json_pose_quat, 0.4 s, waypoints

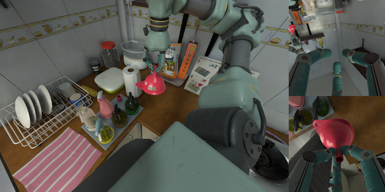R 337 -363 398, 0 0 -100, -73 -68 0, 9, tips 0 -9 145, 14 8 146, -11 7 146. L 470 355 349, 50 -87 0, 80 46 -38, 26, tips 0 21 146, 18 -11 147, -18 -10 146. Base. Head -44 49. Camera 81 -53 670, 48 -46 -75, -69 -72 0
{"right": {"position": [0.337, -0.363, 0.398], "rotation": [0.001, 0.917, -0.399, 0.001], "gripper": 0.009, "thumb": [0.000, -0.009, 0.145], "index": [0.014, 0.008, 0.146], "middle": [-0.011, 0.007, 0.146]}, "left": {"position": [0.470, 0.355, 0.349], "rotation": [0.532, 0.229, 0.669, -0.466], "gripper": 0.026, "thumb": [0.000, 0.021, 0.146], "index": [0.018, -0.011, 0.147], "middle": [-0.018, -0.010, 0.146]}, "base": [0.000, 0.000, 0.000], "head": [-0.762, 0.850]}

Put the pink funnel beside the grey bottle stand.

{"right": {"position": [0.337, -0.363, 0.399], "thumb": [0.001, 0.007, 0.136], "index": [-0.013, -0.006, 0.127], "middle": [0.016, -0.003, 0.128]}, "left": {"position": [0.470, 0.355, 0.348], "rotation": [0.533, 0.229, 0.668, -0.466], "middle": [-0.019, -0.010, 0.146]}, "base": [0.000, 0.000, -0.239]}
